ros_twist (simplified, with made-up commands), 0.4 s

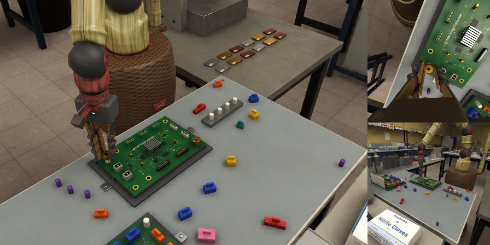R 382 -358 943, 0 0 -100, 88 48 0, 23. Base. Camera 994 -690 1610, -53 55 -65, 71 70 1

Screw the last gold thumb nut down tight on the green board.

twist: {linear: {x: 0.001, y: -0.001, z: -0.017}, angular: {x: 0.00, y: 0.00, z: 0.00}}
gripper: {position: 0.001}
cmd_vel: {linear: {x: 0.000, y: 0.000}, angular: {z: 0.000}}
